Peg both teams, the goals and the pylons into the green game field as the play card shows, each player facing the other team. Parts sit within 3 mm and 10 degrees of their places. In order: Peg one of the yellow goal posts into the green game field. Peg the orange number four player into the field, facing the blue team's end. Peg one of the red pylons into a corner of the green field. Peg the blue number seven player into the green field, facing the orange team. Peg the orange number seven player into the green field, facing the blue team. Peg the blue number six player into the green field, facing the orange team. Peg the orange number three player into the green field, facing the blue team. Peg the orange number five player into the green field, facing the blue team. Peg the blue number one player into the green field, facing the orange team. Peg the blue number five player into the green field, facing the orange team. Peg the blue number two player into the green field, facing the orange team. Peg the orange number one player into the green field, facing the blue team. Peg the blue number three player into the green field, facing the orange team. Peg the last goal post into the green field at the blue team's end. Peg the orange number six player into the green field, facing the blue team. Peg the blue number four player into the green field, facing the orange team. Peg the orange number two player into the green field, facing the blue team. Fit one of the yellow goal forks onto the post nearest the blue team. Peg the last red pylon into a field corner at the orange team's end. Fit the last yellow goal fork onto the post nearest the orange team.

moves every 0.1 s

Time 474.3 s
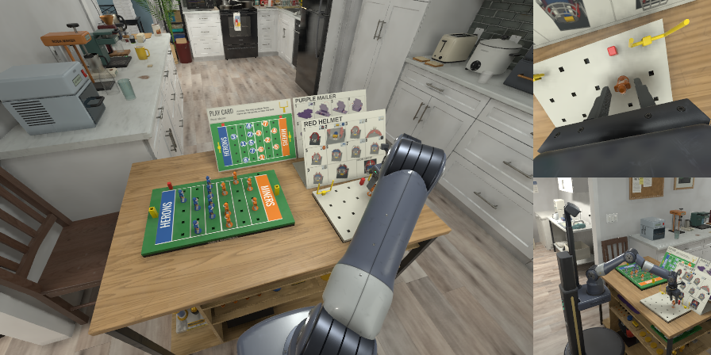C544 R613668405494598517595500532044e575574330 E486544

R500514500
R499508499
R499503499
hold
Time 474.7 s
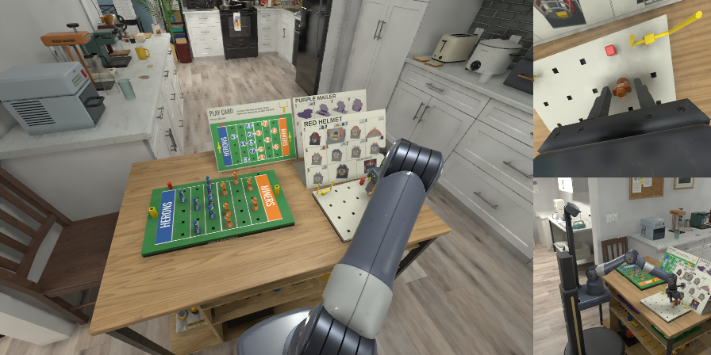C544 R613672405494598517595500532044e576576331 E486544

hold
R500499499500500500460
R500499499500500500460
R500499499500500500460
R499499499500500500465
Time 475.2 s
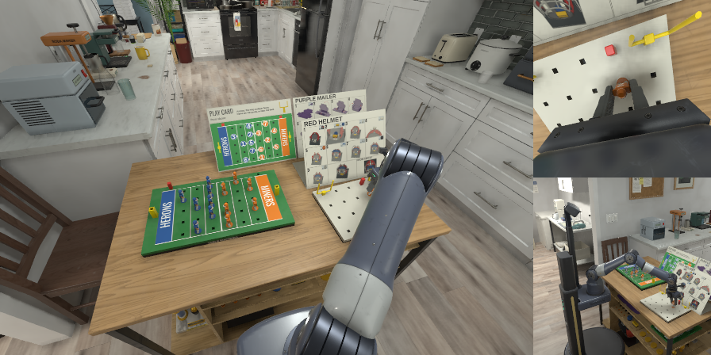C544 R613672405494598517595500532030e576576331 E486544

hold
hold
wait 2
R500495500
R500491499
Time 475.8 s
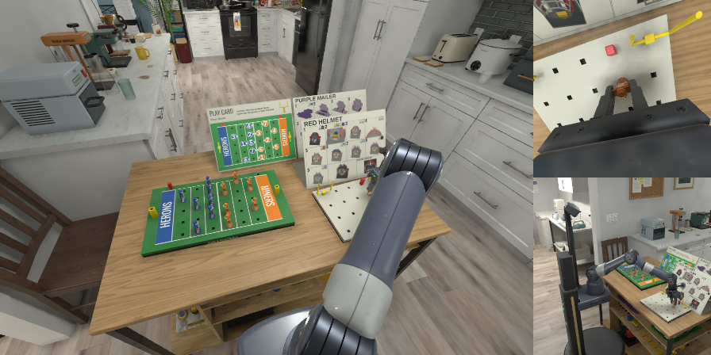C544 R613671405494598517595500532029e576576331 E486544

R500484499
R499478499
R496470499500503500500
R490464498499506500500
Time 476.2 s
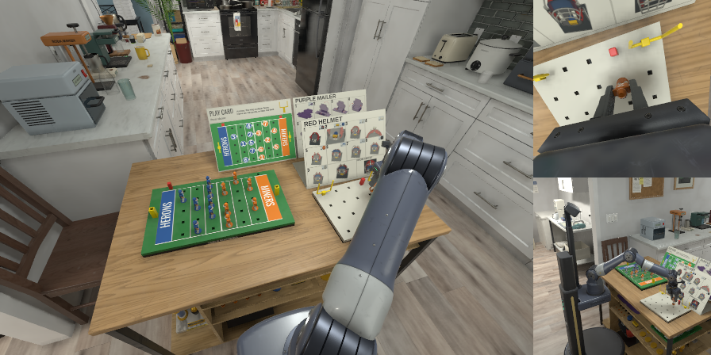C544 R613662405494598517595500531029e574572329 E486544

R476462497498509500500
R463465496498512500500
R452473495498515500500
R445480495499516501500
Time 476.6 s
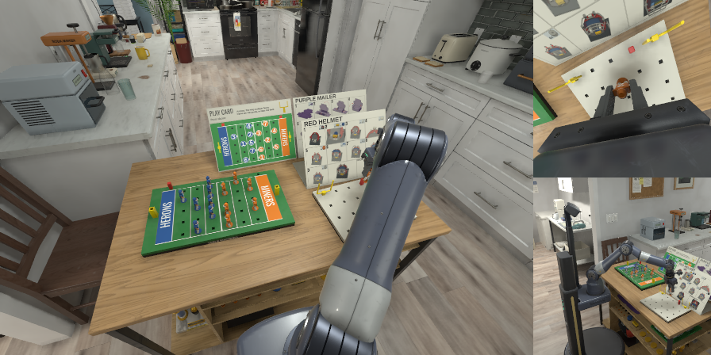C544 R599648404498599515599500514029e564560324 E486544

R441487495499517501500
R441492495498519501500
R440495495498520501500
R440497495499520501500
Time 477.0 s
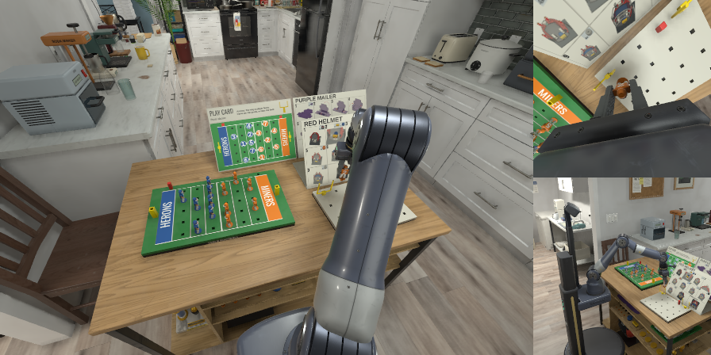C544 R573644402501599513599501486029e550551320 E486544

R440499495499521500500
R440500494499521500500
R440500494499522500500
R440499495499522501500
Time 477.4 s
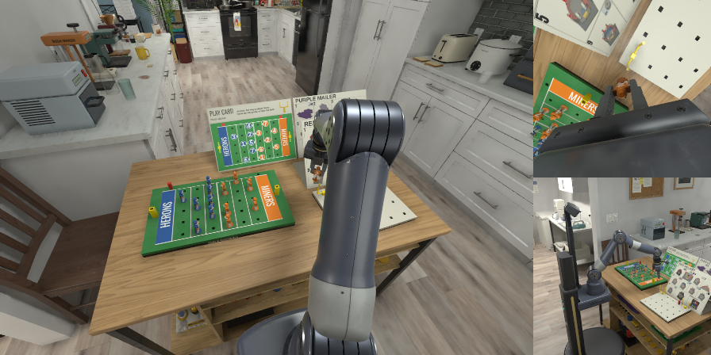C544 R547644400506599511590499455029e537547318 E486544

R440499495500522500500
R439500494500522500500
R441500494500521500500
R441500495501521500500
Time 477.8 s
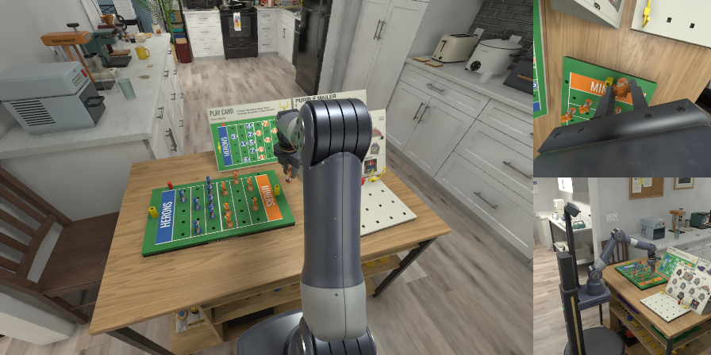C544 R524644398510599508573499432029e526547318 E486544

R440501495501520500500
R440503496501519500500
R441508495501519499500
R444512495501518499500
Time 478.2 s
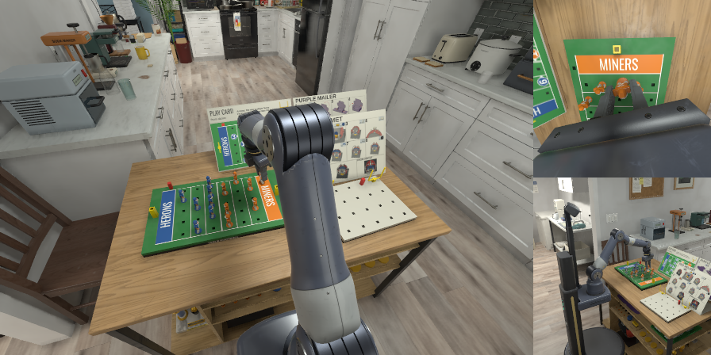C544 R495646396514599506547499412029e513551320 E486544

R449520496501515500500
R457528496501513500500
R471532497501511500500
R485529499501508500500
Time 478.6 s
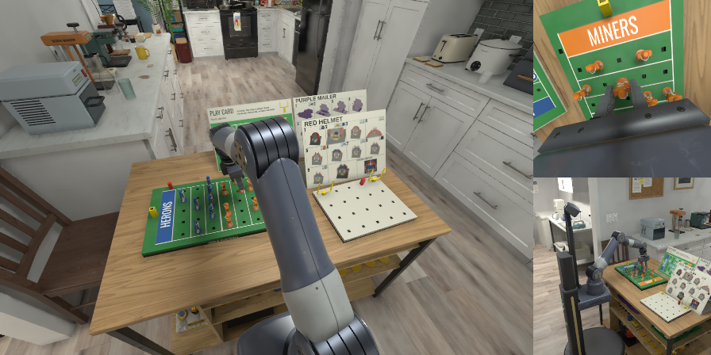C544 R477657394517598504528499404029e502560324 E486544

R495521500
R499513499
R501505499500501500500
hold
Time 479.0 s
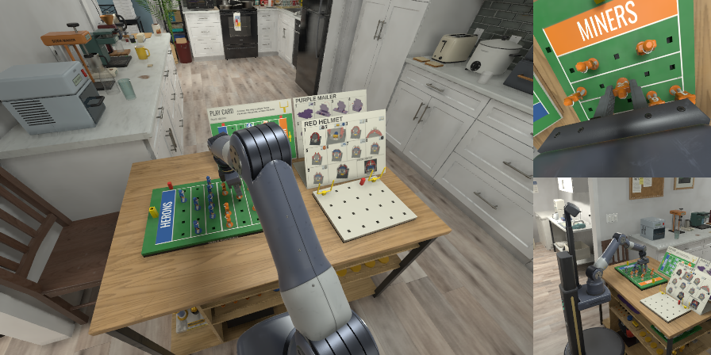C544 R475664394517598504525500403029e500563327 E486544

hold
R501499499
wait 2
R502499499
R503499499
hold
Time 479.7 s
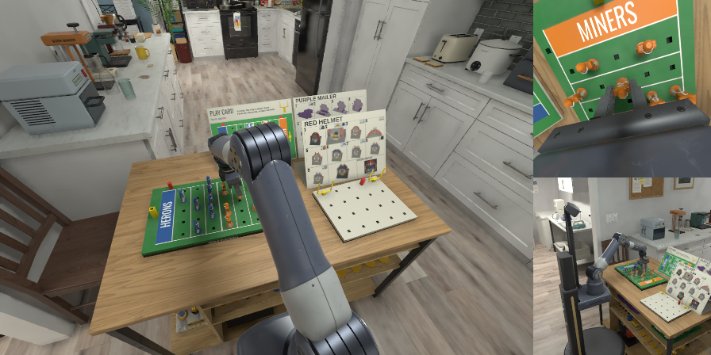C544 R476664394517598504524500403029e500563327 E486544

hold
hold
R500503499
R500506498499499499500
R501508498
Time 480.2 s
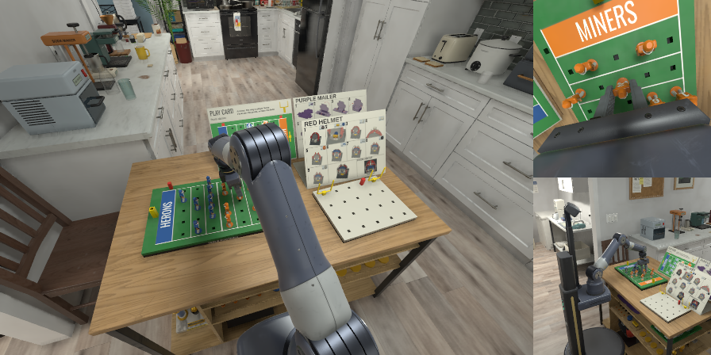C544 R476665394517598504525499403029e500564327 E486544

R501508499
R501508499
R501507499
R502507499
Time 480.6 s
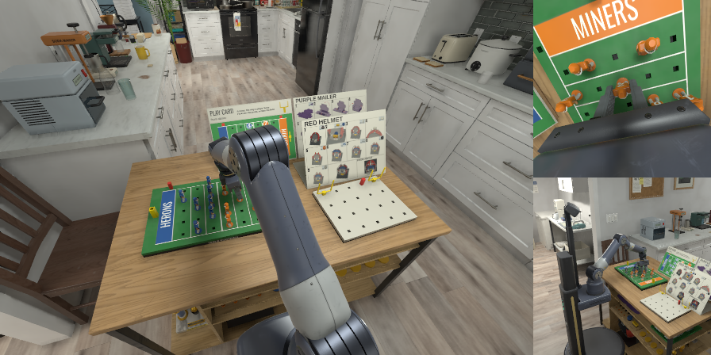C544 R475669394518598503525499403029e499565328 E486544

R502505499
hold
hold
R502502499500500499510
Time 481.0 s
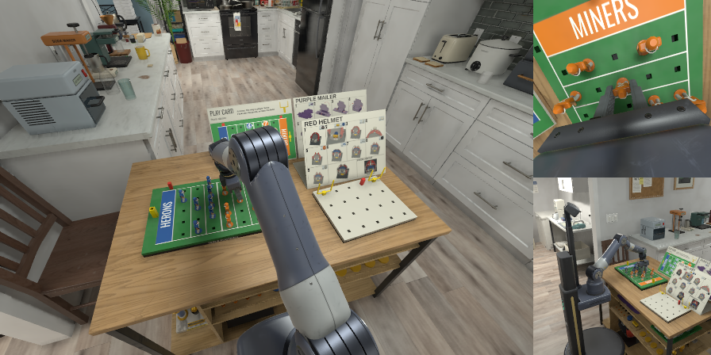C544 R475670394518598503525499403029e499566329 E486544

hold
hold
hold
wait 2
R500493499
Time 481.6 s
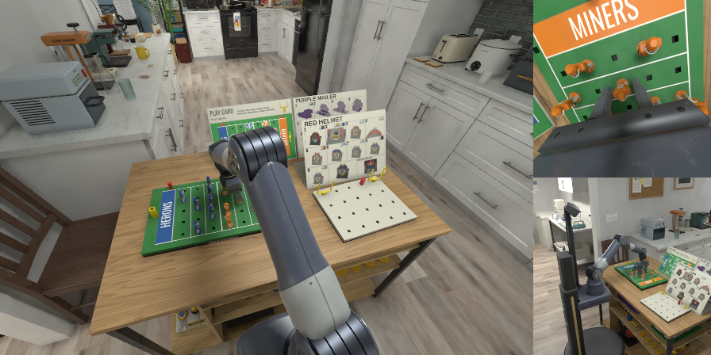C544 R476671394519598503525498403039e499566329 E486544

R501485499
R505473500
R512465502
R531469506500500499500
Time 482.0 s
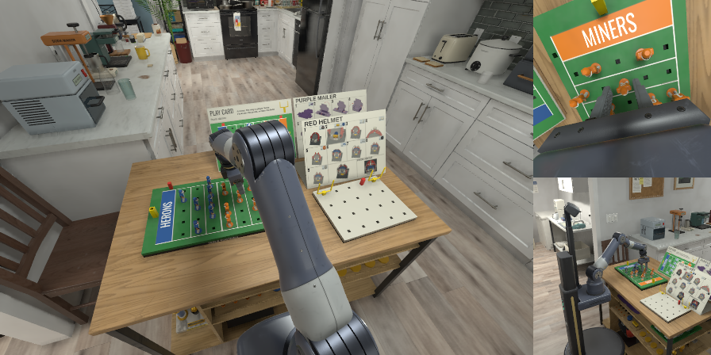C544 R479659395519598504525499403039e501561326 E486544

R550480509501500497495
R562490511501499496500
R565496512501499496500
R564499512502499496500
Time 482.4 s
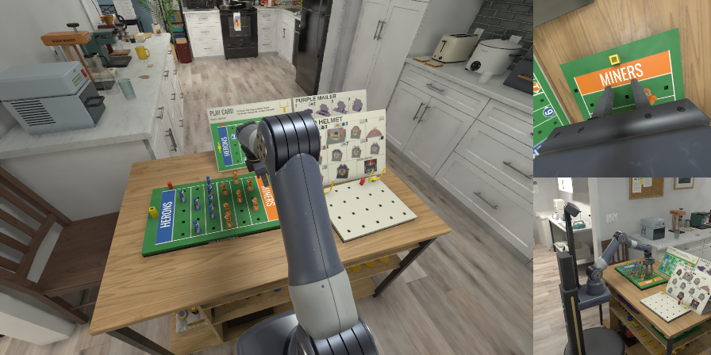C544 R505655400524597505526499404034e512557326 E486544

R565499512502499496500
R564499512502499496500
R563499512502499495500
R563498512502499495500
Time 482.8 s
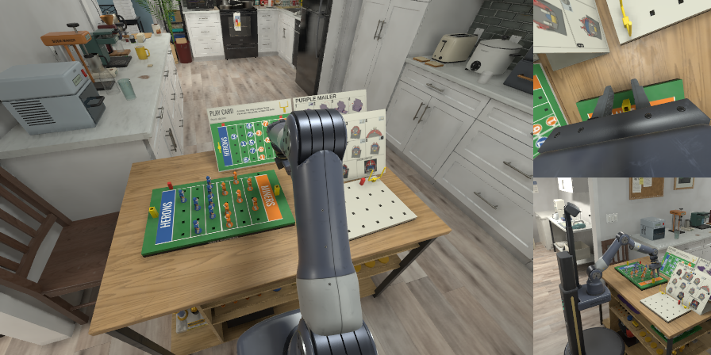C544 R532655406529595508528500404034e523556328 E486544

R563499512502499495500
R564499512502499495500
R564498512502499495500
R563498512502499495500
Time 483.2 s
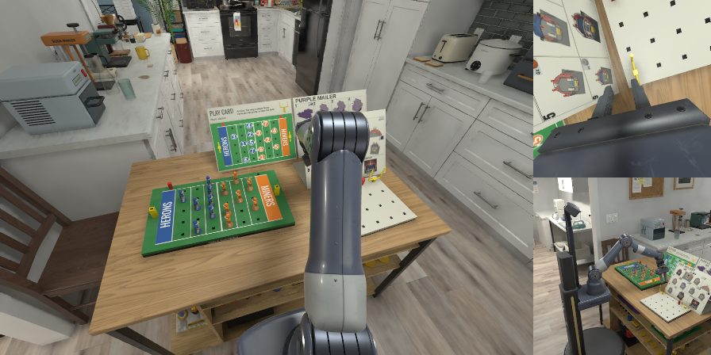C544 R556655411534593511529500404034e535558330 E486544

R563499512502499495500
R563498512502499495500
R564498512501499495500
R563498512501499495500
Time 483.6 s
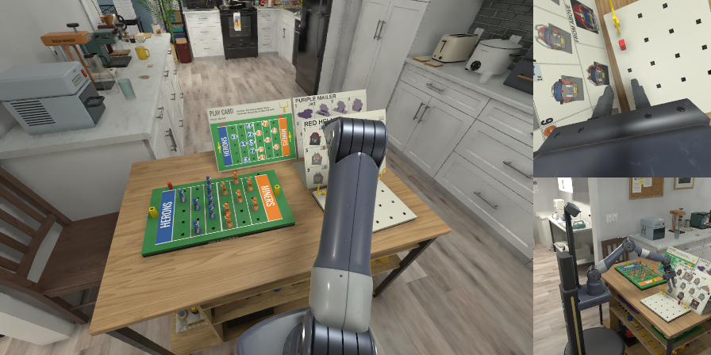C544 R587655417541590513531500405034e546563334 E486544

R564499512502499496500
R563498512502499496500
R560498511502499496500
R554500510
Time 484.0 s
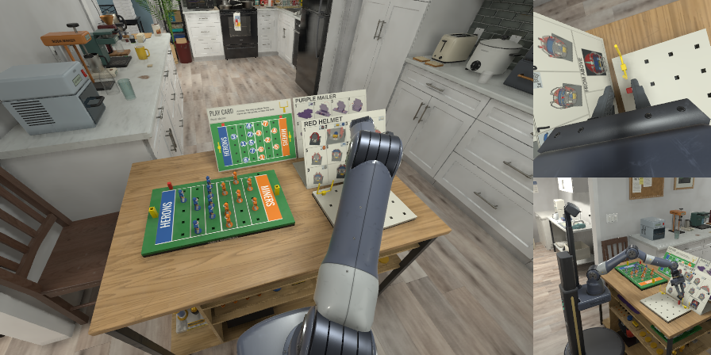C544 R614655422545588515532500405034e558573337 E486544

R543501508501500497500
R529502505
R516503503
R507502501
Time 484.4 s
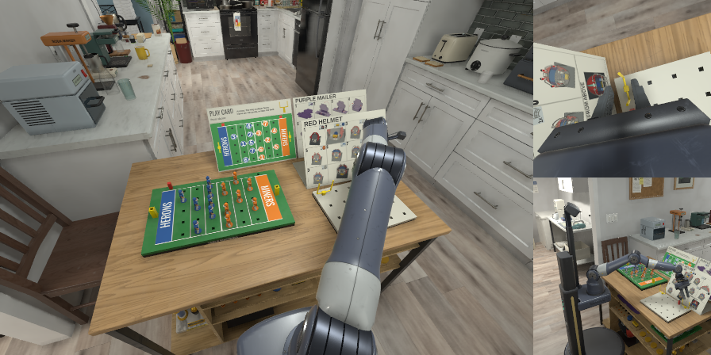C544 R625656425547587516532500405034e565582340 E486544

hold
hold
hold
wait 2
R498498499
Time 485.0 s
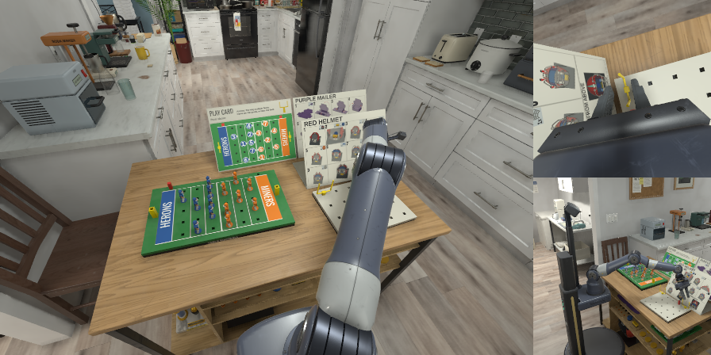C544 R625656425547587516532500405034e565583340 E486544

hold
hold
hold
R500507499
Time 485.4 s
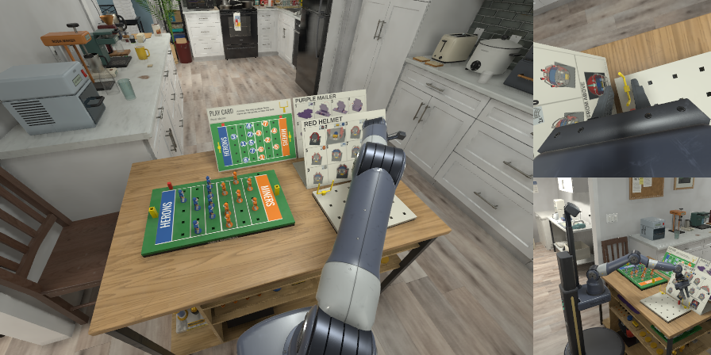C544 R625656425547587516532500405034e565582340 E486544

R500516499
R500527499
R500535499
R500534499
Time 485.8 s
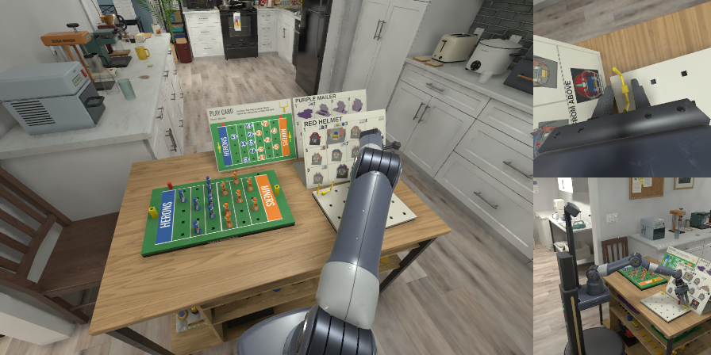C544 R625669425547587516532500405034e566587342 E486544

R500528499
R499520499
R499512499
hold
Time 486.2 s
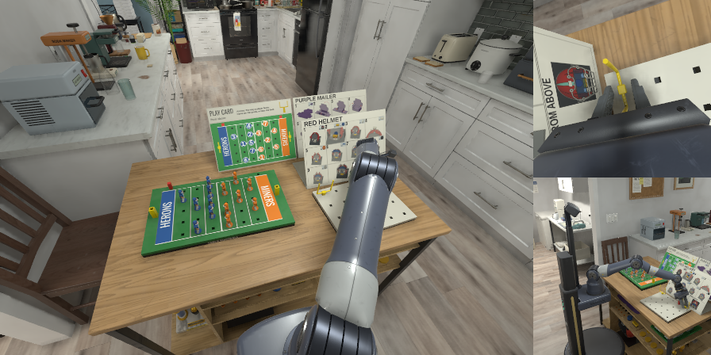C544 R624677425547587516532500405034e566592343 E486544

R500500499
R500499499501500500466
hold
R500499499500500500500
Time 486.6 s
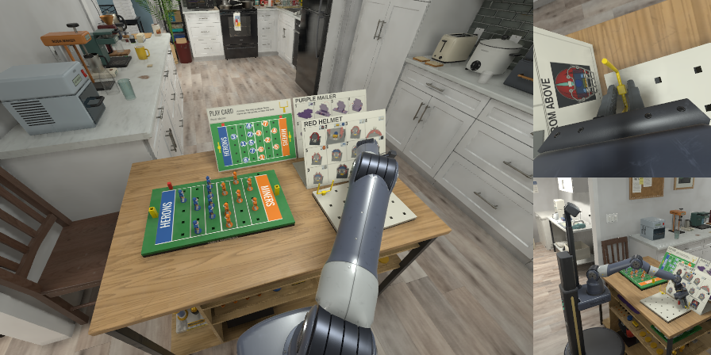C544 R625677425547587516532501405017e567592343 E486544

hold
hold
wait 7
R500496498
R500492498
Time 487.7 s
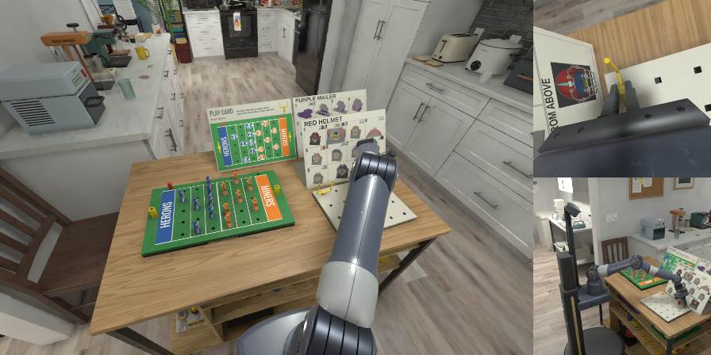C544 R625677425547587516532500405013e567592343 E486544

R500483498
R499476498
R494467498500498500500
R486463497499496501500
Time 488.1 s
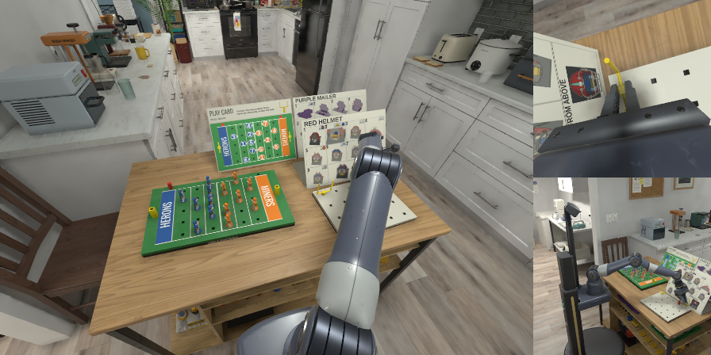C544 R624668424547587517533500406013e565586341 E486544

R470464493498494501500
R455469489498493502500
R444477487498492502500
R439486486498491502500
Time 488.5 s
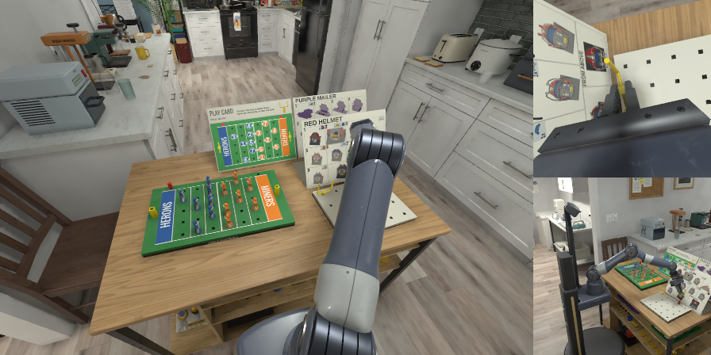C544 R606655421543588519543499410013e556569335 E486544

R436493485498490503500
R435497485498489503500
R437499486498489503500
R437500486498489503500
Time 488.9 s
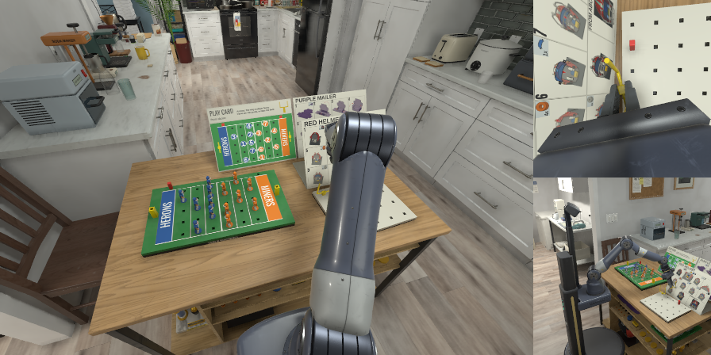C544 R579653415537590523557498418013e544557328 E486544

R436500485498488502500
R435500485498487502500
R437500486498487502500
R436500486499487503500
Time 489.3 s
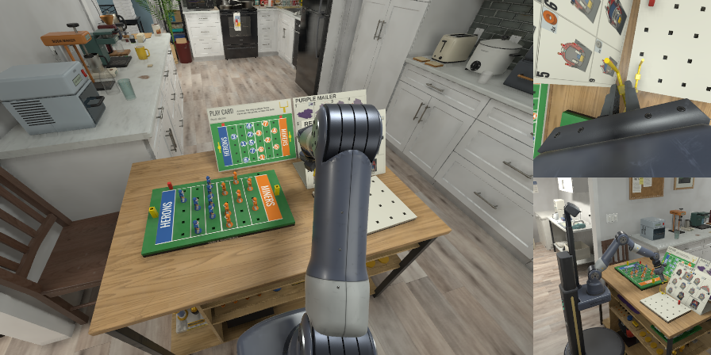C544 R551653409530592527571497430013e533551323 E486544

R435500486499487503500
R437500486500487502500
R437500486500486502500
R436499485500486502500
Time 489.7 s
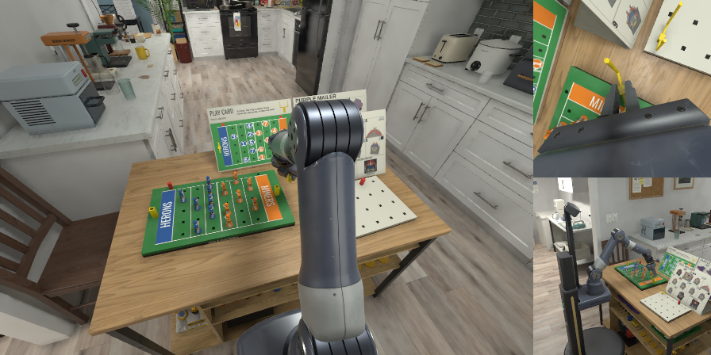C544 R524653403522592532584499445013e523547317 E486544

R436499486500486502500
R437500486500486501500
R436500486501486501500
R436499486502486501500
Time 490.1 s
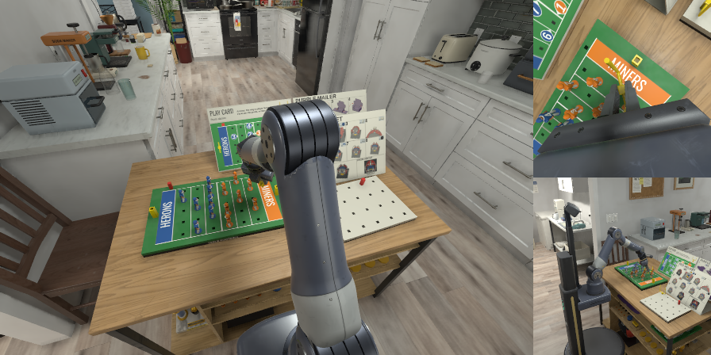C544 R496653397513592536593500464013e513546313 E486544

R436499486502486501500
R436499486502486501500
R436499486502487501500
R436499486502487501500
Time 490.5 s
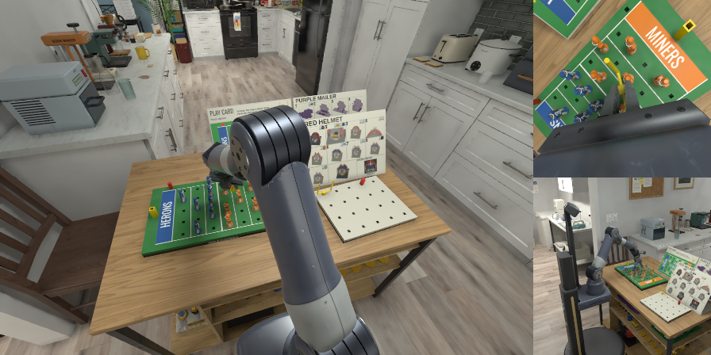C544 R468653391505591541599502483013e502548310 E486544

R437499486502487501500
R437499486502488500500
R436498486503488500500
R438499486503489500500
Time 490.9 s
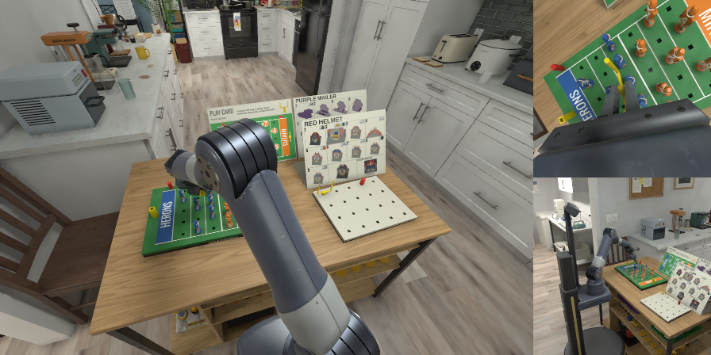C544 R440653385498590544600502502013e491552308 E486544

R438499485503490500500
R438499485503490500500
R438498486503490501500
R440499487503491500500
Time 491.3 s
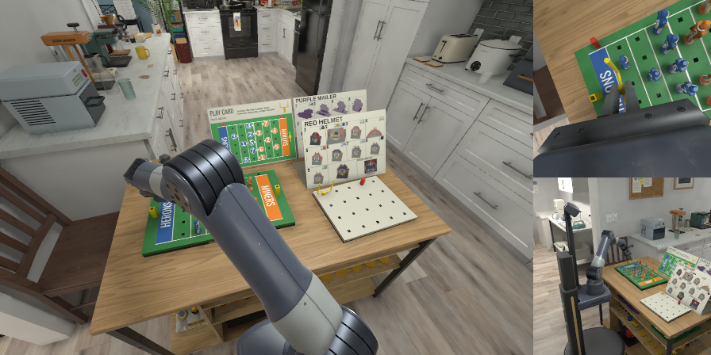C544 R413653379491588547599501517013e478560306 E486544

R448504488502493500500
R461508490502495500500
R477510494
R491509498501499501500
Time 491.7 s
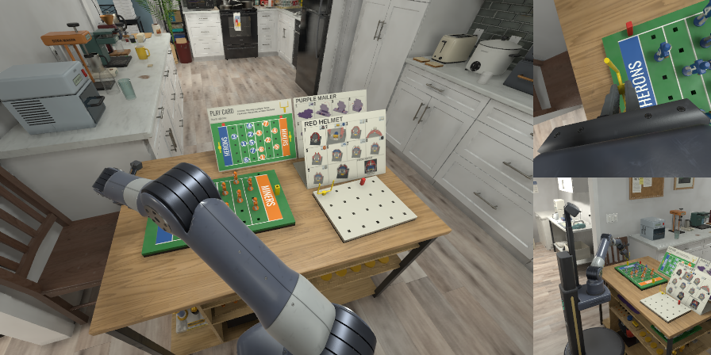C544 R395656374489587548597499524013e468571305 E486544

R499505500
hold
hold
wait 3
R502498500
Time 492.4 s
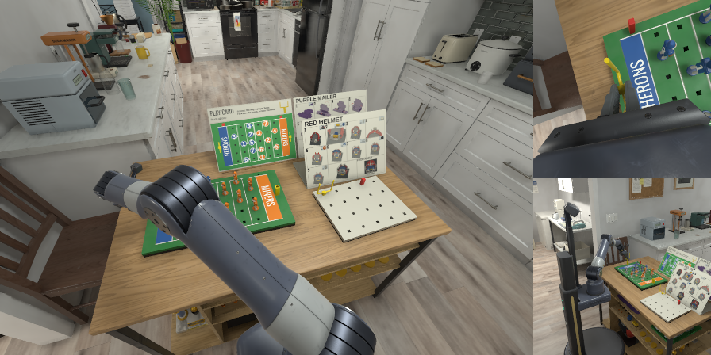C544 R395658374488587549597500524013e468571305 E486544

hold
R502498500
hold
hold
R501502501
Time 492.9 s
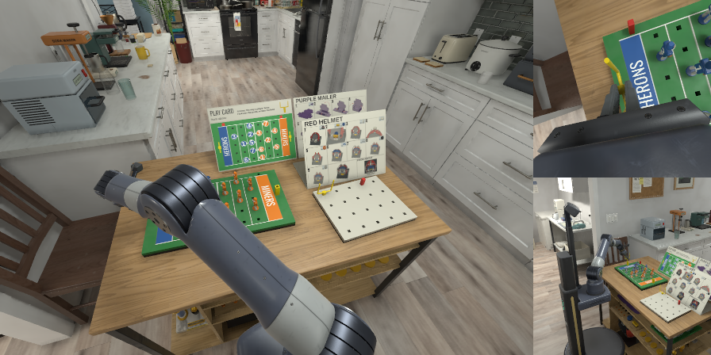C544 R395658375488587549597500524013e468571305 E486544

R501504502
R501505501
R501505500
R501505500
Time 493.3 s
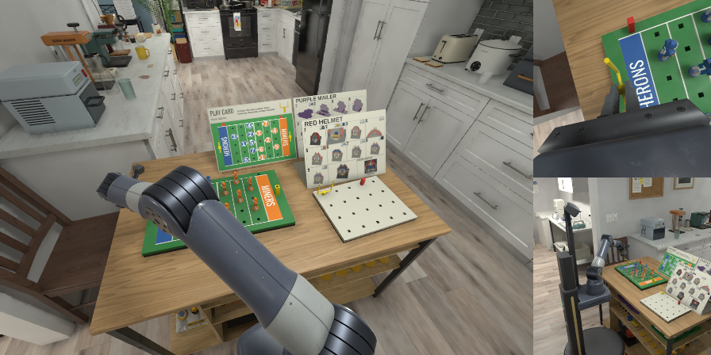C544 R395661375488587549597500524013e468572306 E486544

R501505500
R501506499
R501506499
R501505499
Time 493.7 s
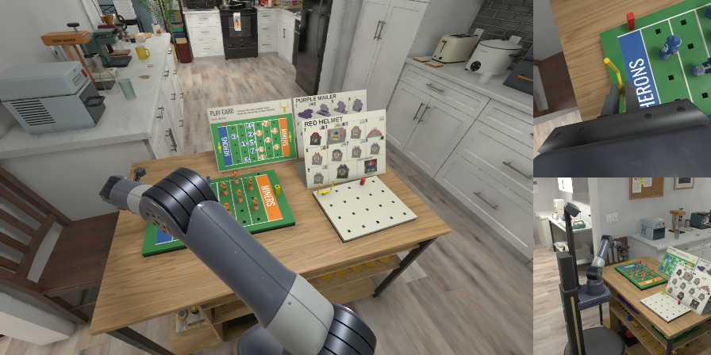C544 R395663375488587549597500524013e467574306 E486544

R501504499
hold
hold
hold
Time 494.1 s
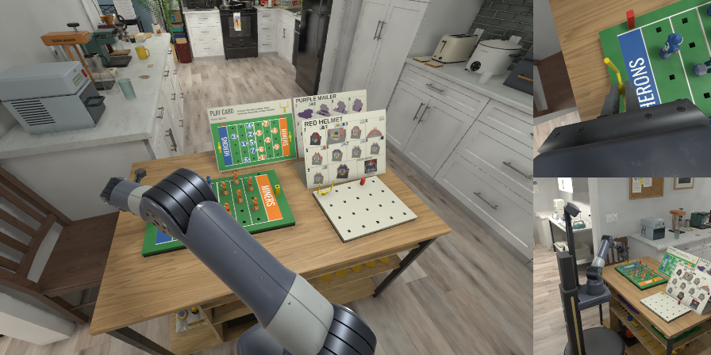C544 R395664375488587549597500524013e467574306 E486544

R501500500500500500516
hold
hold
hold
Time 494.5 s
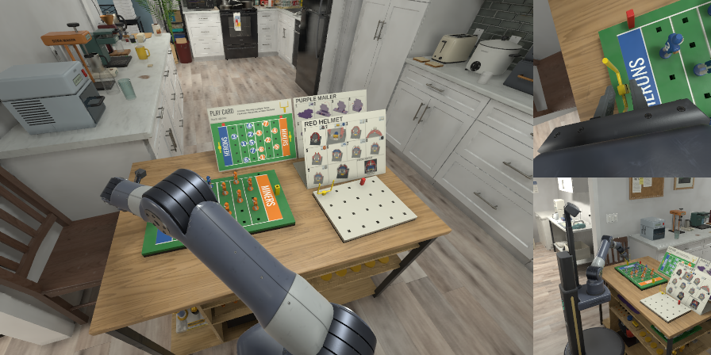C544 R395665375488587549597500524029e466575306 E486544

R501498499
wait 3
R501493500
R502485499
R502472499
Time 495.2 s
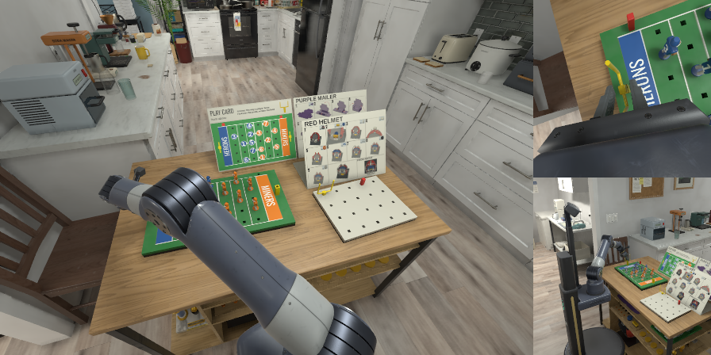C544 R395662375488587549597500524029e467573306 E486544

R504464500
R519467503
R538477507499500500505
R553488511
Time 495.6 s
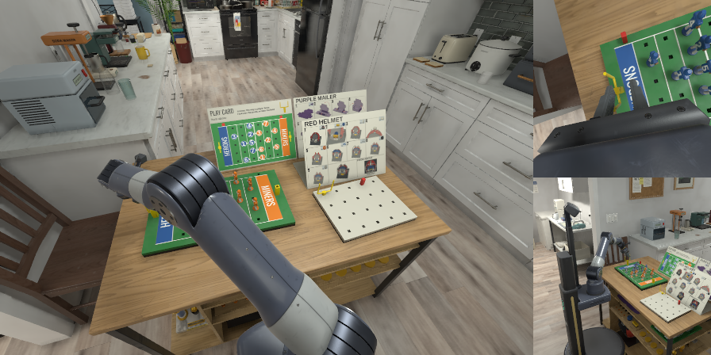C544 R403649377488587548597500525033e475563305 E486544

R560495512499499499500
R564499512
R563500512
R562500512499500499500
